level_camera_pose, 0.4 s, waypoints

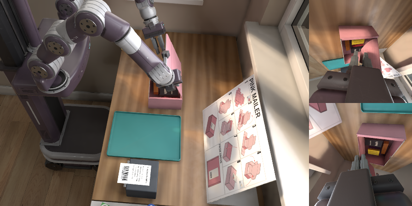R 116 863 754, 35 80 48, -91 41 0, 7. L 60 875 965, 35 82 -46, 92 -39 0, 17. Base. Camera 1766, 3 80 60, 100 -4 0
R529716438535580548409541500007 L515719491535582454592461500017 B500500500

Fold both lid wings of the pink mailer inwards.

R523720439556568547423564498000 L512725492545575451584447496016
